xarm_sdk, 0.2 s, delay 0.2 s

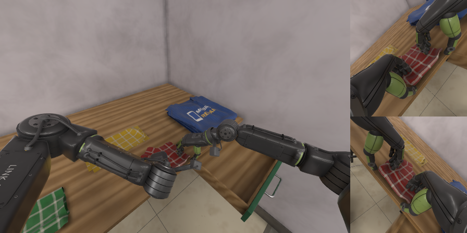R 482 -49 809, -3 17 -98, 43 89 15, 41, tips 15 19 124, 21 75 125, 4 75 125, -12 75 121, -28 77 109. L 414 40 809, 16 -5 -99, -95 -29 -14, 41, tips 15 -19 125, 21 -74 125, 4 -75 126, -12 -75 122, -28 -76 110. Base. Head 0 36. Camera 110 -1 1295, 81 0 -59, 0 -100 0
right.set_servo_cartesian([482.1, -49.0, 809.0, 171.6, -5.8, 155.4])
right.set_gripper_position(361)
right.move_thumb(15.0, 18.9, 124.1)
right.move_index(21.1, 74.8, 125.1)
right.move_middle(3.8, 74.6, 125.5)
right.move_ring(-12.1, 74.8, 121.3)
right.move_little(-27.7, 77.0, 108.8)
left.set_servo_cartesian([413.7, 40.3, 808.9, -171.9, -5.5, -74.0])
left.set_gripper_position(359)
left.move_thumb(14.9, -19.0, 124.6)
left.move_index(20.8, -74.2, 125.3)
left.move_middle(3.5, -74.7, 125.6)
left.move_ring(-12.5, -74.8, 121.7)
left.move_little(-27.6, -76.3, 109.6)
base.move(0.0, 0.0, 0.0)
head.move(0.0, 36.0)

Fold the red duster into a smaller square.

right.set_servo_cartesian([481.2, -49.5, 813.9, 171.6, -5.8, 155.4])
right.set_gripper_position(355)
right.move_thumb(15.2, 18.6, 124.2)
right.move_index(21.0, 74.3, 125.1)
right.move_middle(3.7, 74.5, 125.5)
right.move_ring(-12.0, 74.9, 121.2)
right.move_little(-27.9, 76.9, 109.0)
left.set_servo_cartesian([412.7, 39.0, 813.6, -171.9, -5.5, -74.0])
left.set_gripper_position(362)
left.move_thumb(14.8, -18.4, 124.7)
left.move_middle(3.3, -75.1, 125.3)
left.move_ring(-12.5, -74.3, 121.8)
left.move_little(-27.5, -76.4, 109.6)
base.move(0.2, 0.1, 0.0)
head.move(0.0, 36.1)
